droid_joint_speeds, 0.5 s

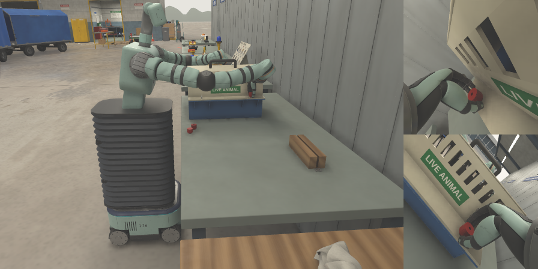R joints 79 41 -37 49 146 -108 -42, 625 -154 145, -3 24 -97, -13 96 25, 32, tips 13 17 104, 18 61 105, 4 62 105. L joints 63 58 -40 105 66 -73 61, 628 182 145, 23 -7 -97, -93 27 -24, 31, tips 13 -17 105, 18 -61 106, 3 -61 106. Torso joints 179. Base. Camera 283 -1614 507, 5 93 -37, 100 -6 -2

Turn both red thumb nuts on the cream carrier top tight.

[0.04, -0.04, -0.01, -0.10, 0.05, -0.11, -0.04, 0.60, 0.000, 0.000, 0.000, 0.000, 0.000, 0.000, 0.000, -0.003, -0.001, 0.00, 0.00, 0.00, 0.00, 0.00, 0.00, 0.00, 0.62, -0.002, 0.000, 0.000, 0.000, 0.003, 0.000, 0.000, 0.000, 0.000, 0.000, 0.000, 0.000, 0.000]
